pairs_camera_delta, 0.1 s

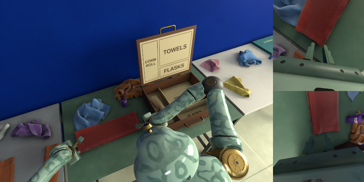R 41 208 948, -33 31 89, -45 -88 14, 31. L -336 328 870, -5 24 97, 56 81 -18, 26. Base. Camera 924, -5 -66 -75

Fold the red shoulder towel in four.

R: position x=+2 y=-12 z=-8 rotation rx=-1.3 ry=-0.4 rz=-3.9 grip=+3 | L: position x=-1 y=-11 z=-5 rotation rx=-2.8 ry=-1.9 rz=-7.5 grip=+2 | base forward=+0 left=+0 turn_left=+0.0
